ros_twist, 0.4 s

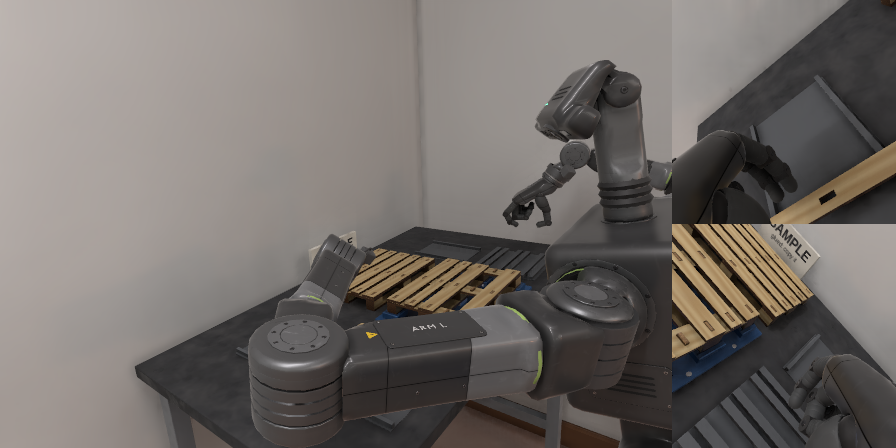R 346 -451 126, 0 0 -100, 96 30 0, 27, tips 16 18 107, 16 76 108, 6 44 74, -10 40 66, -22 39 59. L 516 230 57, 0 0 -100, -100 -2 0, 29, tips 15 -25 124, 24 -69 125, 6 -69 126, -10 -40 66, -21 -39 59. Base. Camera -46 737 502, 65 -71 -27, -75 -66 -8

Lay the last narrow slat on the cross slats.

right_twist: {linear: {x: 0.000, y: 0.000, z: 0.000}, angular: {x: 0.00, y: 0.00, z: 0.00}}
right_gripper: {position: 0.027}
right_thumb: {thumb_x: 0.000, thumb_y: 0.000, thumb_z: 0.000}
right_index: {index_x: 0.000, index_y: 0.000, index_z: 0.000}
right_middle: {middle_x: 0.000, middle_y: 0.000, middle_z: 0.000}
right_ring: {ring_x: 0.000, ring_y: 0.000, ring_z: 0.000}
right_little: {little_x: 0.000, little_y: 0.000, little_z: 0.000}
left_twist: {linear: {x: 0.001, y: 0.013, z: -0.020}, angular: {x: 0.00, y: 0.00, z: 0.00}}
left_gripper: {position: 0.030}
left_thumb: {thumb_x: 0.000, thumb_y: 0.000, thumb_z: 0.000}
left_index: {index_x: 0.000, index_y: 0.000, index_z: 0.000}
left_middle: {middle_x: 0.000, middle_y: 0.000, middle_z: 0.000}
left_ring: {ring_x: 0.000, ring_y: 0.000, ring_z: 0.000}
left_little: {little_x: 0.000, little_y: 0.000, little_z: 0.000}
cmd_vel: {linear: {x: 0.000, y: 0.000}, angular: {z: 0.000}}
